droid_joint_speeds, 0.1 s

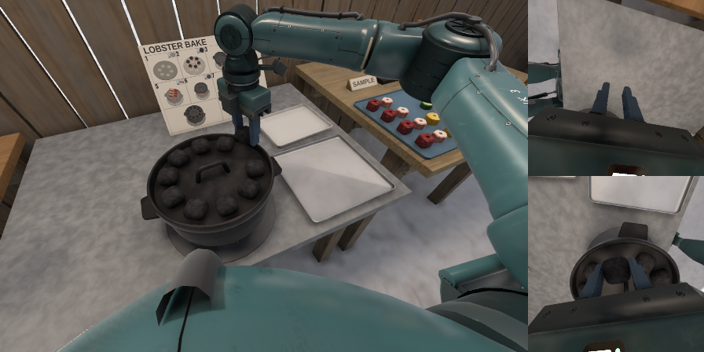R joints 95 22 -91 82 95 -92 119, 510 -81 206, 0 -1 -100, -86 -51 0, 43. L joints 114 75 -111 107 -84 90 -49, 413 388 208, 1 0 -100, 98 18 1, 24. Torso joints 321. Base. Camera 105 -19 526, 64 -16 -75, -25 -97 0

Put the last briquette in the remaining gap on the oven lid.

[-0.01, -0.02, 0.00, -0.01, -0.01, 0.01, 0.01, 0.70, 0.00, 0.00, 0.00, 0.00, 0.00, 0.00, 0.00, 0.78, 0.000, 0.000, 0.000, 0.00]
